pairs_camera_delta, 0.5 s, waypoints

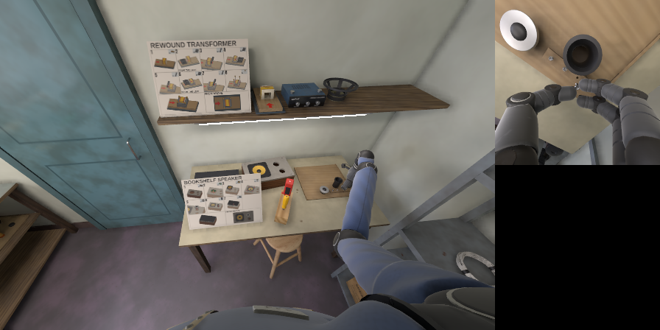R 637 139 1134, 1 69 72, 75 -48 46, 1, tips 0 -13 159, 15 11 160, -15 10 160. Base. Head -5 45. Camera 1752, 0 -70 -71

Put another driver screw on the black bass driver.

position x=-35 y=-81 z=-76 rotation rx=-0.2 ry=+0.8 rz=+0.7 grip=-1 thumb thumb_x=+0 thumb_y=+1 thumb_z=+0 index index_x=+0 index_y=-1 index_z=-1 middle middle_x=+0 middle_y=+0 middle_z=+0 | base forward=+0 left=+0 turn_left=+0.0
